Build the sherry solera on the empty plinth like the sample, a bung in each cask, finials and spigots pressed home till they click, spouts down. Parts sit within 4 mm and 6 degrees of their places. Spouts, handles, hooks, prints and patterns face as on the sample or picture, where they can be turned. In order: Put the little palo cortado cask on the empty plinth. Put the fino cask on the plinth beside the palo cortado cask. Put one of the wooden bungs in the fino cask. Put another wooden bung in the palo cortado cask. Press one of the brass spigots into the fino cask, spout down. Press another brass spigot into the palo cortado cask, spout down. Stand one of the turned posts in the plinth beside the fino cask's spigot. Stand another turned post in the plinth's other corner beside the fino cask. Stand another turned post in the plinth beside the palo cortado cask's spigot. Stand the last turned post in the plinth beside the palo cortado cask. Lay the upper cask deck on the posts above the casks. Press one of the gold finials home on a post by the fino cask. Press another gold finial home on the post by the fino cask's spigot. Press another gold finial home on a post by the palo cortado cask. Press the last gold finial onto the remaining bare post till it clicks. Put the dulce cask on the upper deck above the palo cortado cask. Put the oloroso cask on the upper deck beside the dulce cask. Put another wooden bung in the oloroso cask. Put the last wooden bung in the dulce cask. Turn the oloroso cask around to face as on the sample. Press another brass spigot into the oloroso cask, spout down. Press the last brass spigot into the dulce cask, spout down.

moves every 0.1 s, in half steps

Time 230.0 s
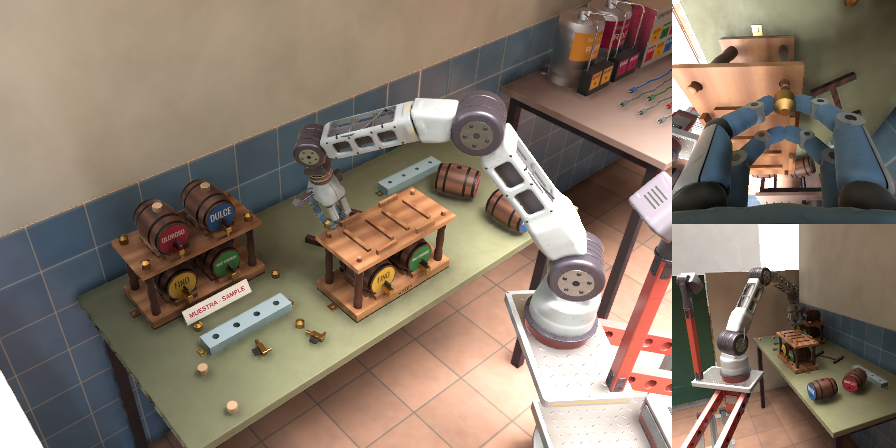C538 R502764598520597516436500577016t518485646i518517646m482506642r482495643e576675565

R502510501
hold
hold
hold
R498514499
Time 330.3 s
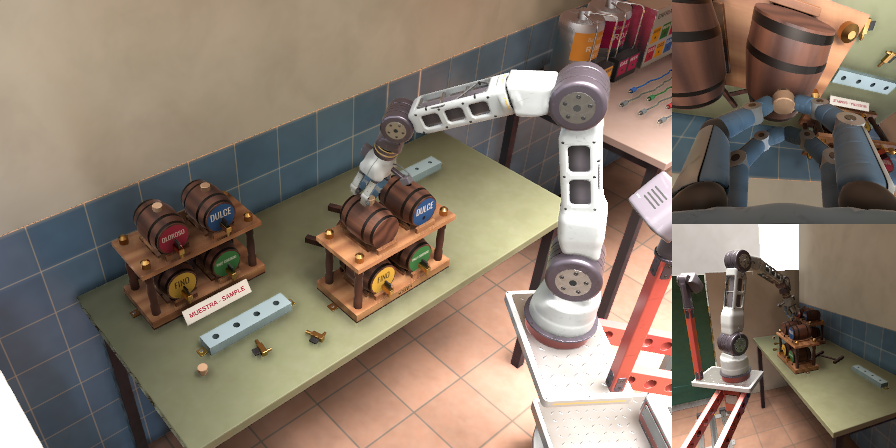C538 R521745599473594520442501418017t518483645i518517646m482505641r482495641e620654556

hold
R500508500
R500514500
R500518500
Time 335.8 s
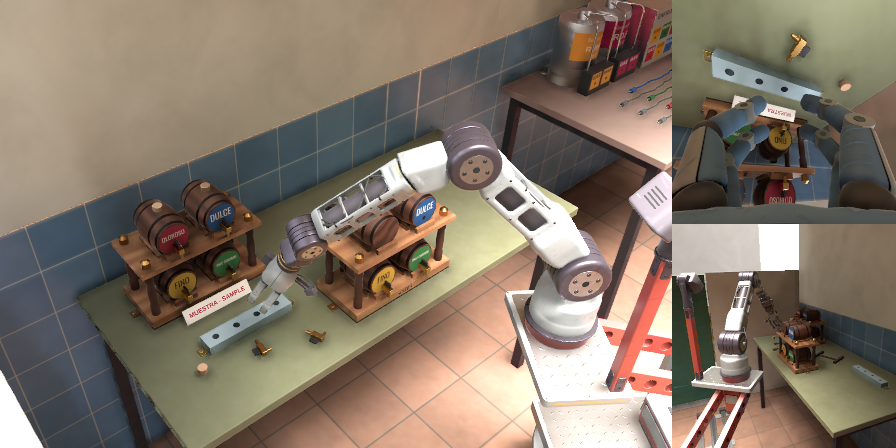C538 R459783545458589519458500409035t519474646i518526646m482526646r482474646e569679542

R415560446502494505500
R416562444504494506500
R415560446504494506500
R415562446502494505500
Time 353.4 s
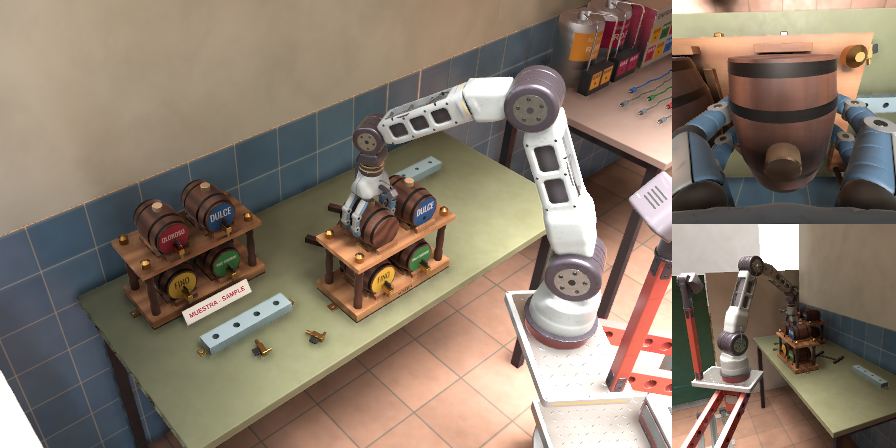C538 R524764597501600500423501436095t519445647i518555647m482555647r482445647e602660564

R500482500i500459496r500544495
R500464500t500526499m500459496r500543495
R497462497499508502500i500460496m500460496r500542495
R494472493500520500500
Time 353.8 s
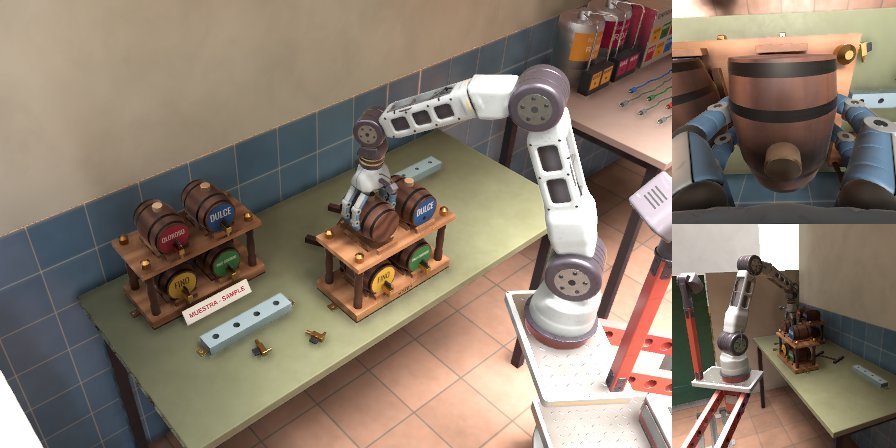C538 R524758597500600500421500439095t519444647i518555647m482555647r482444647e604659564

R493482490500530500500
R493486490500534500500
R492486490500538500500
R492488490500540500500
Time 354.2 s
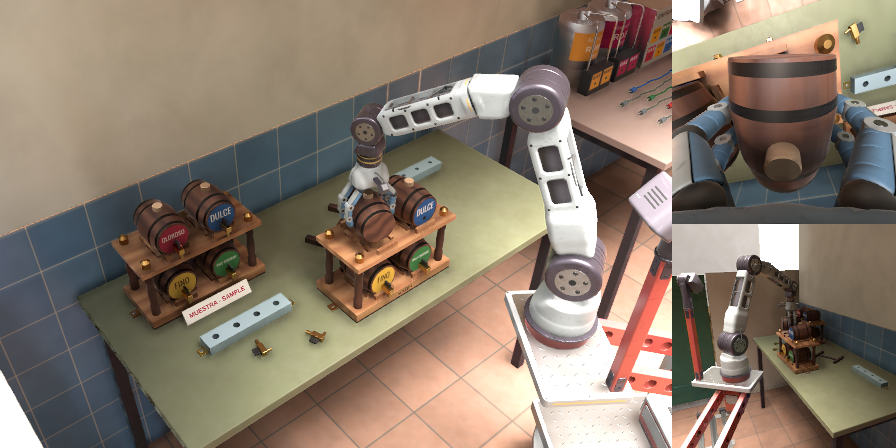C538 R522756595501600500408501460095t519444647i518555647m482555647r482444647e604659563

R492488488500540500500
R493488490500540500500t500525500i500461497m500461497r500541496
R493488490500540500500
R494490493500540500500
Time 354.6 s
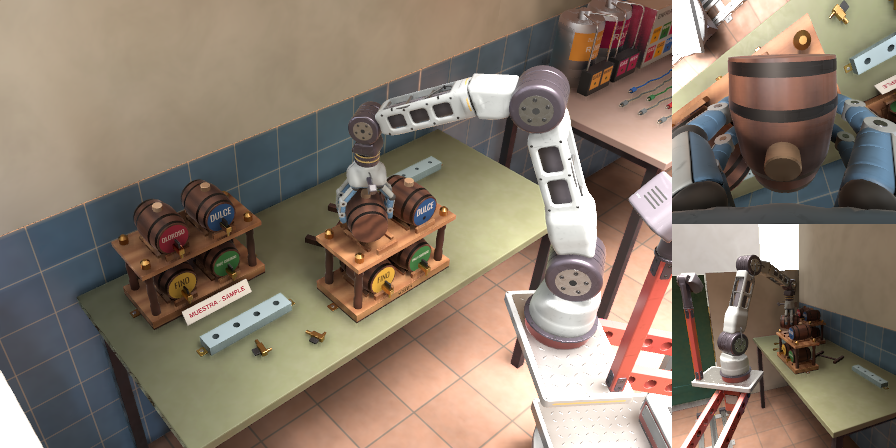C538 R521754593501600500401501487095t519444647i518555647m482555647r482444647e603659562

R493490490500540500500t500526499i500460496m500460496r500542495
R493490490500540500500t500527499i500459496m500459496r500543495
R495490491500540500500
R495490491500540500500
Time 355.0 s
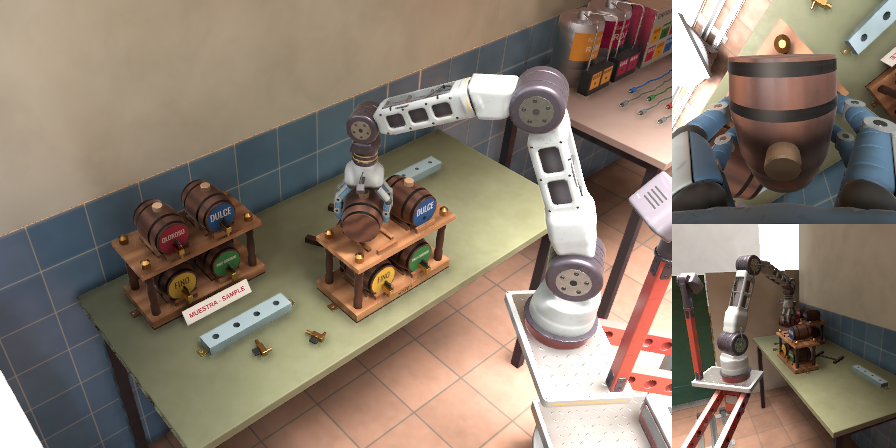C538 R520752591501600500401501515095t519444647i518555647m482555647r482444647e603659561

R494490493500540500500
R494490493500540500500
R494490493500540500500
R495490491500540500500
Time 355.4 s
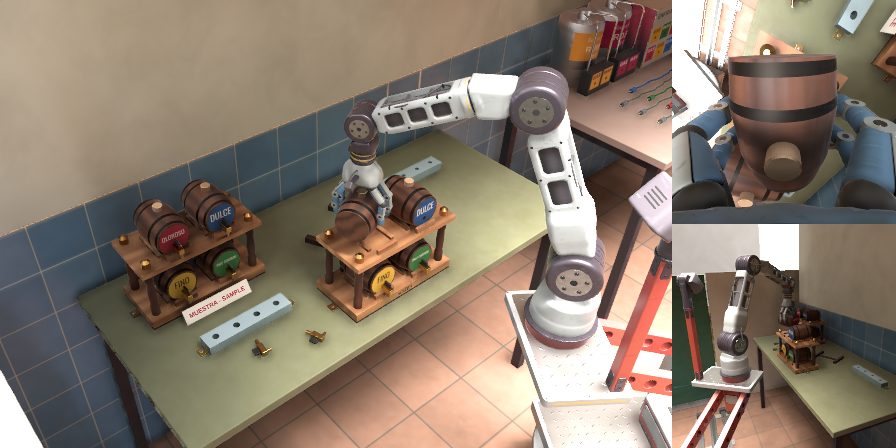C538 R519750589501600500409501543095t519444647i518555647m482555647r482444647e603659561

R495490491500540500500
R494490493500540500500
R494490493500540500500
R494492493500540500500
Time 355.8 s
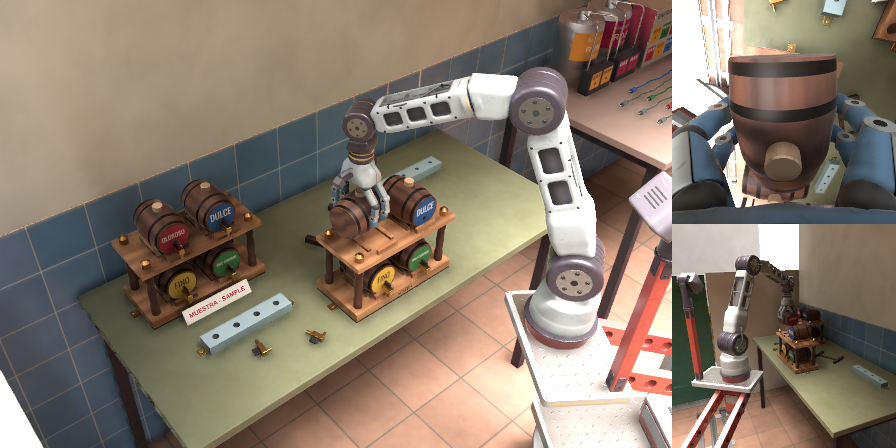C538 R518749588501600500425501566095t519444647i518555647m482555647r482444647e603659561

R494492493500540500500
R496492494502540501500
R500496500502542501500
R505502504500542500500
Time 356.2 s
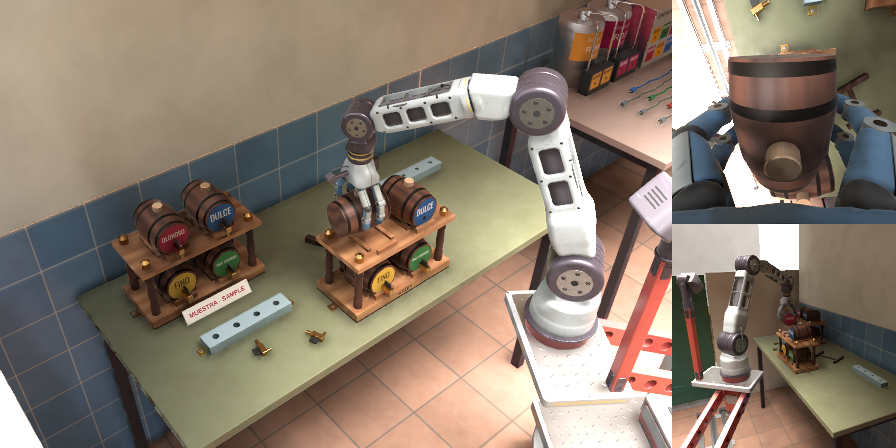C538 R517748587501600501447500585095t519444647i518555647m482555647r482444647e603659560

R505506509500540500500
R505504509500540500500
R505504509500540500500
R507504510500540500500
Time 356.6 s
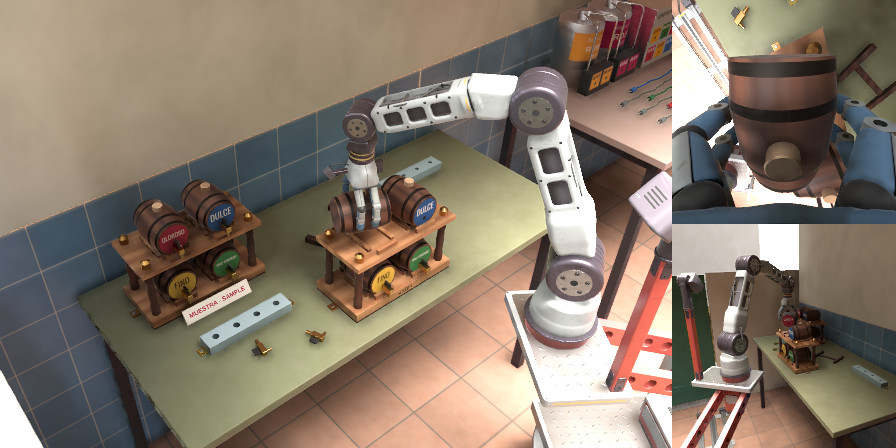C538 R518750589501600500473500596095t519444647i518555647m482555647r482444647e603659561

R507506508501540498500
R507504508503540499500
R506506507502540501500
R507504510502540501500
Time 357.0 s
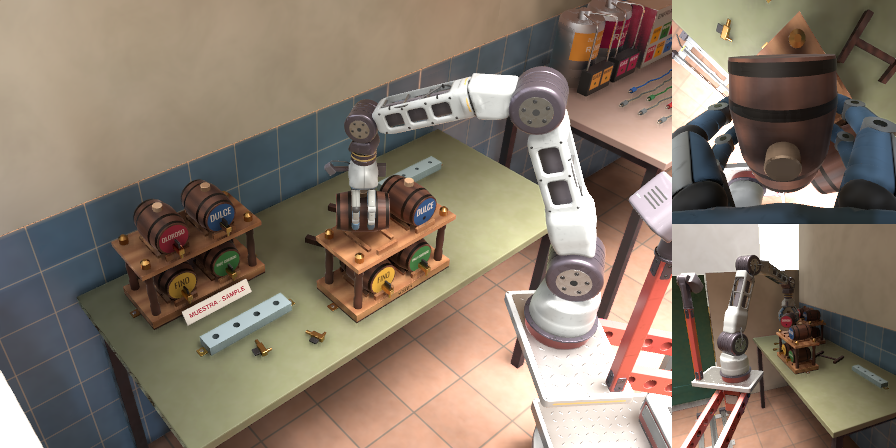C538 R520751590501600501501499600095t519444647i518555647m482555647r482444647e603659561

R507506510500540500500
R507506510500540500500
R507506510500540500500
R507506510500540500500
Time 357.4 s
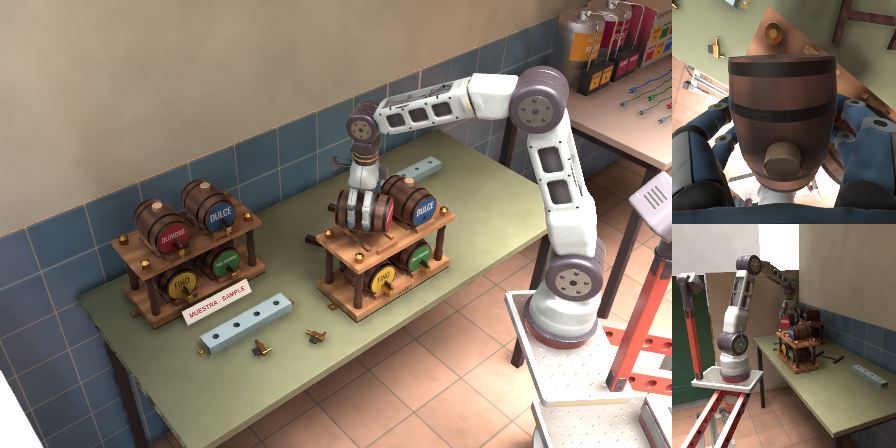C538 R521753593502600501529499596095t519444647i518555647m482555647r482444647e603659562

R507506510502540501500
R507506510502540501500
R507506510502540501500
R508506510500540500500
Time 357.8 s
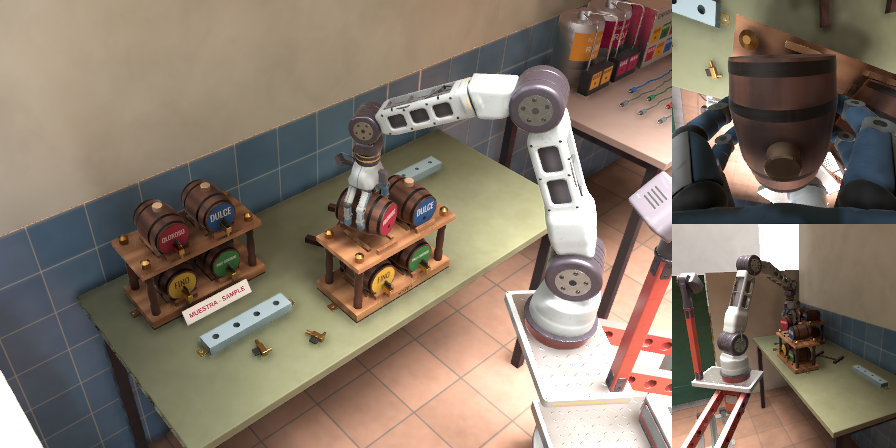C538 R522755594502600501555498584095t519444647i518555647m482555647r482444647e603659562

R508506510500538500500
R506506511500534500500
R505506509500528500500
R506506507500522500500
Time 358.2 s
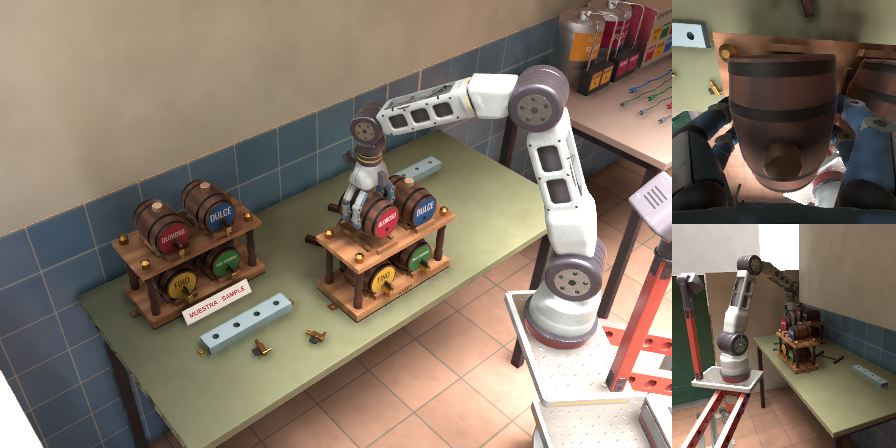C538 R524756596502600501572498569095t519444647i518555647m482555647r482444647e603659563

R505508504502516501500
R503510503503510499500
R501508503
hold
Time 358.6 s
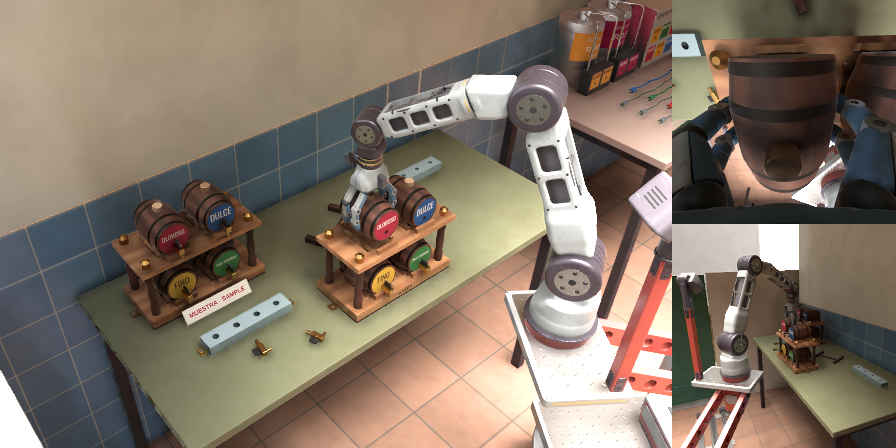C538 R524758597502600502577497564095t519444647i518555647m482555647r482444647e603659564

hold
hold
R501502498499500502500
R502506496
R501510498499500502500
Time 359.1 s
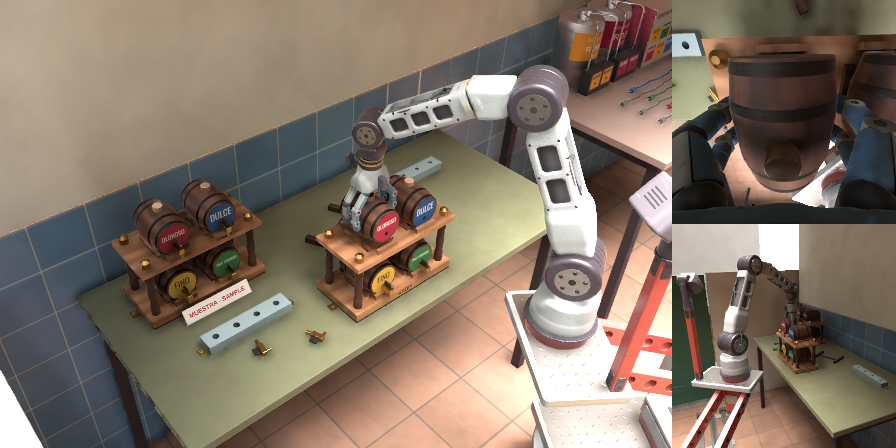C538 R524759597502600501576498564095t519444647i518555647m482555647r482444647e603659564

R500514500
R500516500
R500516500
R500512500
